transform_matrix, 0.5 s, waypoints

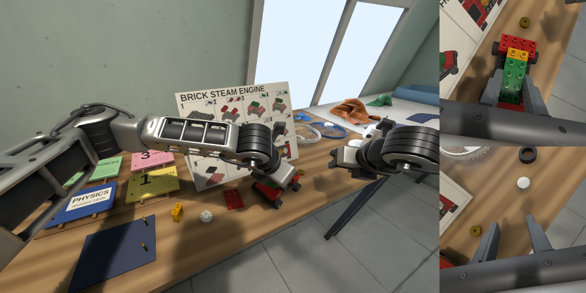R 501 -317 826, 63 -14 -77, -21 -98 0, 41. L 443 -117 821, 43 -44 -78, -72 -70 0, 31. Base. Camera 128 10 1131, 82 9 -57, 11 -99 0
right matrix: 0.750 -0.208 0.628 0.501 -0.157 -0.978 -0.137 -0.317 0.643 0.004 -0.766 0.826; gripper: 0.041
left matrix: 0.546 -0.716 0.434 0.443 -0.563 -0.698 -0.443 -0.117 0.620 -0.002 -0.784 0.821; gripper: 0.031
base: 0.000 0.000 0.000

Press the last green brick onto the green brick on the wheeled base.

right matrix: 0.766 -0.051 0.641 0.528 -0.036 -0.999 -0.037 -0.322 0.642 0.005 -0.767 0.844
left matrix: 0.552 -0.716 0.427 0.443 -0.562 -0.698 -0.444 -0.117 0.616 0.005 -0.788 0.830; gripper: 0.041
